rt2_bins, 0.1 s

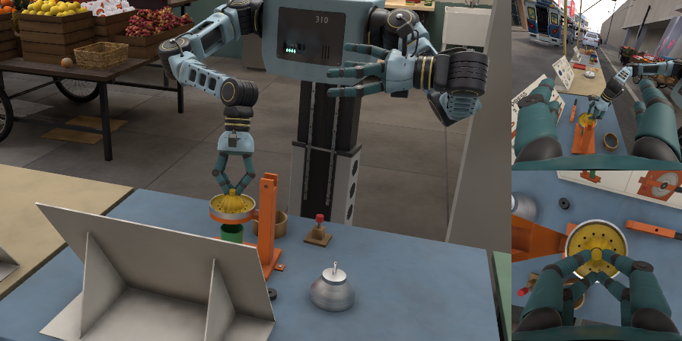R 536 6 179, 32 13 -94, 39 -92 0, 10, tips 18 -13 131, 19 13 131, -19 6 130, -19 -5 130. L 547 245 494, 10 -99 -7, -97 -12 19, 112, tips 19 66 131, 19 -66 131, -19 -66 131, -19 66 131. Base. Camera 1520 564 719, -82 -42 -40, -47 88 3

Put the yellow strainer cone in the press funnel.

0 127 128 128 128 128 128 255 128 128 128 128 128 128 128 128 128 128 128 128 128 128 128 128 128 128 0 128 128 128 128 128 128 128 128 128 128 128 128 128 128 128
